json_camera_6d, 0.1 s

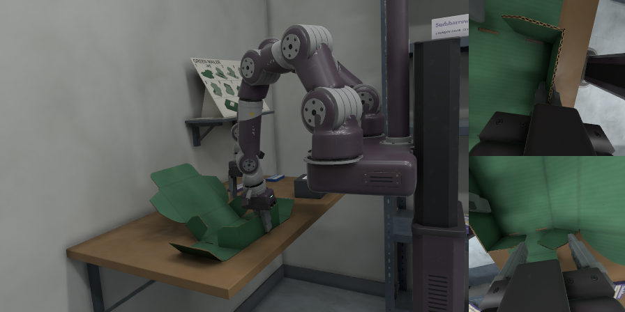R 37 138 1314, 5 98 17, -83 -5 56, 83. L 97 219 1177, 26 91 32, 82 -3 -58, 7. Base. Camera 433, -8 -98 -16
{"right": {"position": [0.037, 0.138, 1.314], "rotation": [-0.560, 0.168, -0.812, -0.827, -0.053, 0.559], "gripper": 0.083}, "left": {"position": [0.097, 0.219, 1.177], "rotation": [0.515, -0.408, 0.754, 0.817, -0.031, -0.575], "gripper": 0.007}, "base": [0.000, 0.000, 0.000]}

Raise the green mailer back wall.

{"right": {"position": [0.059, 0.141, 1.300], "rotation": [-0.558, 0.173, -0.812, -0.826, -0.025, 0.563], "gripper": 0.082}, "left": {"position": [0.098, 0.224, 1.177], "rotation": [0.505, -0.407, 0.761, 0.819, -0.054, -0.572], "gripper": 0.000}, "base": [0.000, 0.000, -0.001]}
